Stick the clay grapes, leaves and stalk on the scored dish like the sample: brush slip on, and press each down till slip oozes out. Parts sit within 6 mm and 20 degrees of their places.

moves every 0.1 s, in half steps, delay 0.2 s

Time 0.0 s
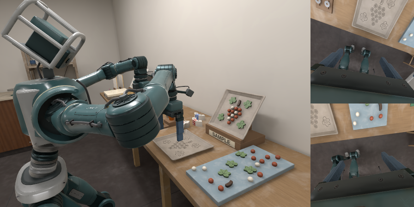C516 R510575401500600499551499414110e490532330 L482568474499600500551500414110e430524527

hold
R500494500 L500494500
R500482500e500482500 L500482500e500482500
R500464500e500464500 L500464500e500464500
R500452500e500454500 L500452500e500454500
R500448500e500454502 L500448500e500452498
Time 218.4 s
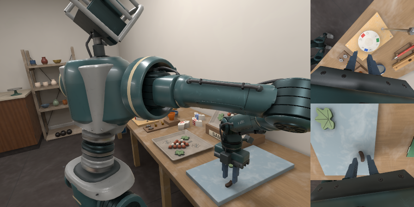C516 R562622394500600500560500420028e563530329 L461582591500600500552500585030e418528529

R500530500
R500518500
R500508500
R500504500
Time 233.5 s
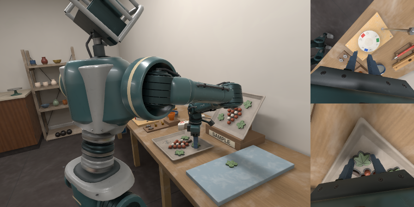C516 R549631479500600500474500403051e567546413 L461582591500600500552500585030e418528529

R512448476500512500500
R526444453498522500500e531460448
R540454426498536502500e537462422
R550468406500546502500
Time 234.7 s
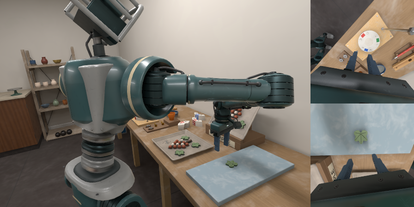C516 R571614435500600500417500444058e578533366 L461582591500600500552500585030e418528529

R511520482
R505522495500502500500
R500522500
R498518500e502502512
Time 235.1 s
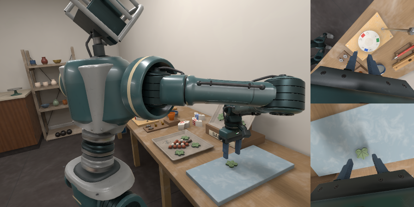C516 R577618425500600500409500459058e576533356 L461582591500600500552500585030e418528529

R500510500
hold
R500500500
hold
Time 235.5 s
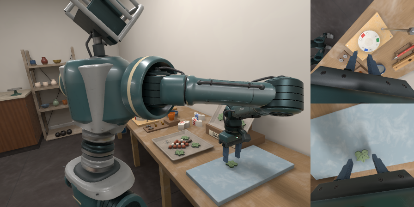C516 R577622425500600500409500459058e576534357 L461582591500600500552500585030e418528529

R500504500
R500518500
R500530500500498500495
R498528500
R500518500
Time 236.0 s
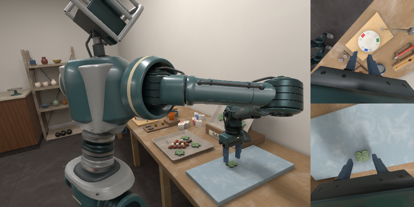C516 R577623425500600500409500459058e576535358 L461582591500600500552500585030e418528529

R500510500
hold
hold
R500500500500500500490
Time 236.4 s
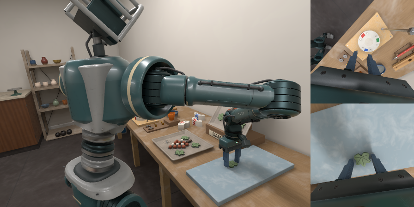C516 R577628425500600500409500458053e576536359 L461582591500600500552500585030e418528529

hold
hold
hold
hold
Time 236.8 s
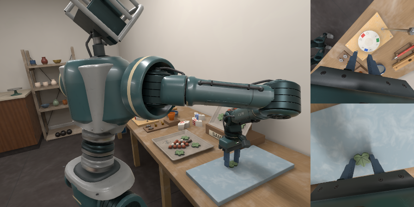C516 R577628425500600500409500458045e576536359 L461582591500600500552500585030e418528529

R500500500500500500497
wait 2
R500486500
R500472500
R500460500
R497456505500498500500
R471460530500492500500
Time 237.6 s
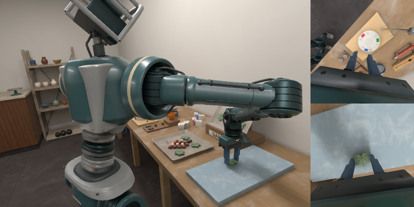C516 R577623425500600500409500458045e576535358 L461582591500600500552500585030e418528529

R445466556500486500500
R422476579498480500500e513498585
R412484589498478500500e510500604
R407492594500476500500e502504615
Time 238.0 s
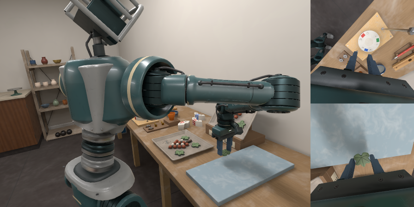C516 R569616433500600500413500451045e577534362 L461582591500600500552500585030e418528529

R409494593500476500500
R409496593500478500500
R407498594500478502500
R406502592500476502500
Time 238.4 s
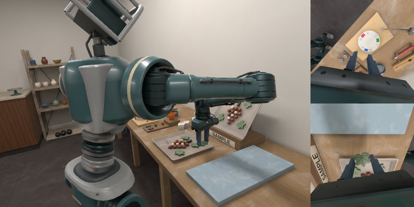C516 R549614453500600500423500437045e578534385 L461582591500600500552500585030e418528529

R406504592502476500500
R408508591502476500500
R409510593502476500500
R412516591502478500500
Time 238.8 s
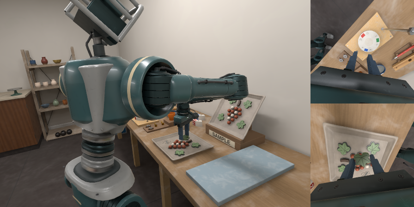C516 R529615473500600499435500424045e570538410 L461582591500600500552500585030e418528529

R419520581502480500500
R441524559500484502500
R466526536500490502500
R487526517502496500500
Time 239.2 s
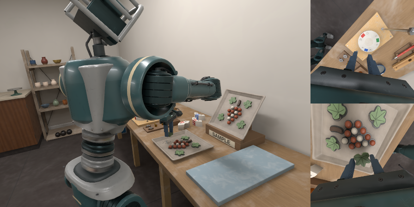C516 R511618492500600500447500415045e554543431 L461582591500600500552500585030e418528529

R497526505
R502522500
R500518500
R500510500
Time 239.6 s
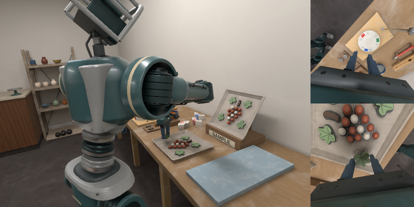C516 R508624495500600500450500413045e547546435 L461582591500600500552500585030e418528529

R500504500
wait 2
R502518502
R502536502
R500536500
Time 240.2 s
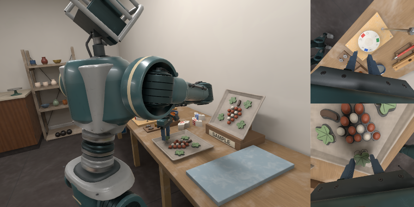C516 R508626495500600500450500413045e547547435 L461582591500600500552500585030e418528529

R500524500
R500512502
hold
hold
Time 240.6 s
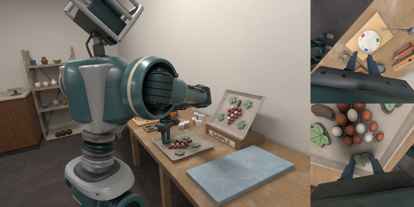C516 R508632495500600500450500413045e545551435 L461582591500600500552500585030e418528529

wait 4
R500506502
R500504502
R500502502
R500502502500500500506
hold
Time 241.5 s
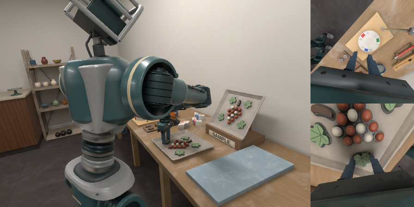C516 R508632495500600500450500413045e545551435 L461582591500600500552500585030e418528529

hold
hold
R500498498
R500490498
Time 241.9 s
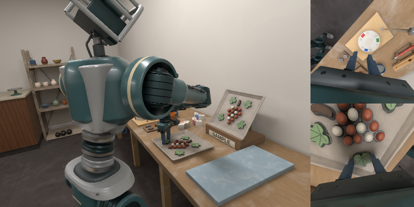C516 R508632495500600500450500413051e545551435 L461582591500600500552500585030e418528529

R502478500
R502466502
R500456500500498500540
R503436493500492500540e520458499
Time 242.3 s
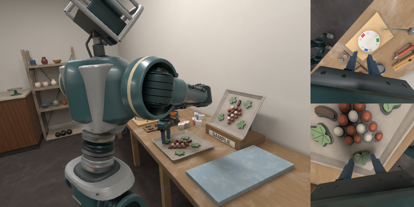C516 R509629495500600500450500413051e546550435 L461582591500600500552500585030e418528529

R506418487500480500540
R516410473500454500539
R521410460500430500500
R526424453500418500500
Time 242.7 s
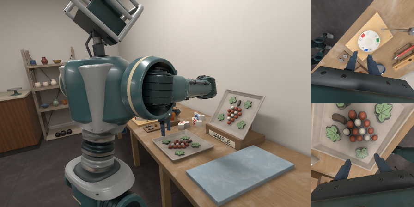C516 R509614493500600500460500408074e550541434 L461582591500600500552500585030e418528529

R528442450500414500500
R527462455498420500500
R521476460498432500500
R514490473500452500500
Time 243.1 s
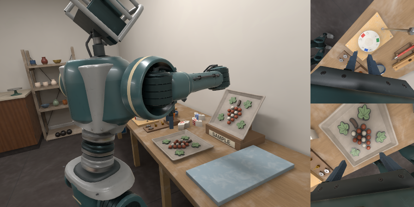C516 R515599483500600501519501402099e560531426 L461582591500600500552500585030e418528529

R509500484500470500500
R505502493500486500500
R502502498500494500500
hold
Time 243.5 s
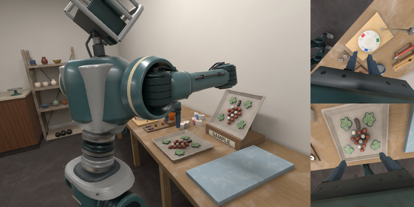C516 R518597478500600500549500413099e564529421 L461582591500600500552500585030e418528529

hold
hold
hold
hold
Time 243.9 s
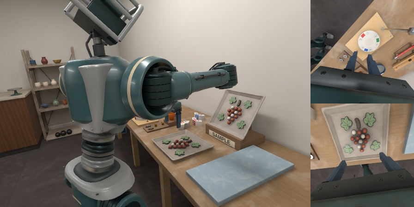C516 R518597478500600500550500414099e564529420 L461582591500600500552500585030e418528529

hold
hold
hold
hold
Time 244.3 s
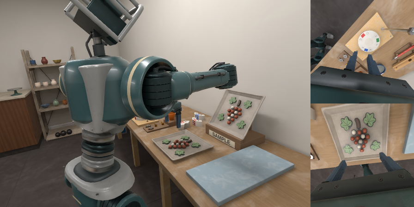C516 R518597478500600500550500414099e564529421 L461582591500600500552500585030e418528529

hold
hold
hold
hold
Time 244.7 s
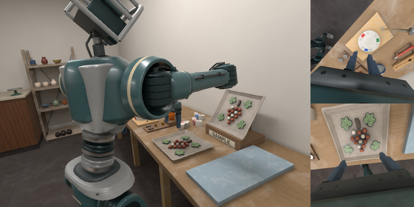C516 R518597478500600500550500414099e564529421 L461582591500600500552500585030e418528529

done
